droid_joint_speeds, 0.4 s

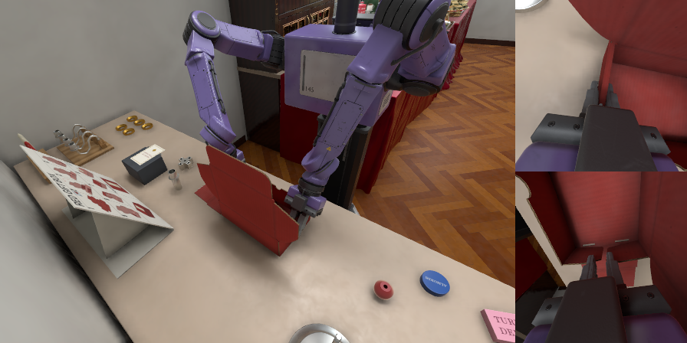R joints 118 20 43 95 -37 -69 -18, 488 -115 857, -10 0 -99, 99 -3 -10, 21. L joints 131 -5 19 118 34 32 -41, 507 117 819, 57 -2 -82, -3 -100 0, 14. Torso joints 715. Base. Camera 835 313 1393, -55 -51 -67, -62 78 -9

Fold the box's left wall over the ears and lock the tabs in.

[-0.01, -0.01, 0.00, -0.02, 0.01, -0.01, 0.00, 0.75, -0.12, 0.01, -0.01, -0.06, -0.08, 0.05, 0.03, 0.88, 0.000, 0.000, 0.000, 0.000]
